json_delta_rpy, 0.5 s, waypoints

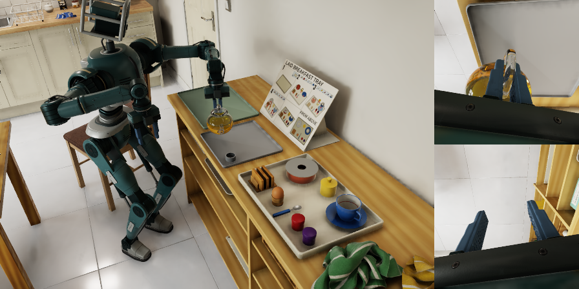R 422 -326 206, 1 0 -100, 50 87 1, 58. L 527 65 137, 10 -18 -98, 86 52 -1, 10. Base. Camera 1252 -1312 976, -40 74 -55, 90 44 -6

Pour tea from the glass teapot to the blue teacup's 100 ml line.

{"right": {"position": {"x": -0.5, "y": 0.1, "z": 1.2}, "rotation": {"roll": 0.0, "pitch": -0.1, "yaw": 0.0}}, "left": {"position": {"x": 0.6, "y": -17.4, "z": 3.2}, "rotation": {"roll": -0.8, "pitch": -0.6, "yaw": -0.7}, "grip": 0.00}, "base": {"forward": 0.1, "left": -0.1, "turn_left": 0.0}}
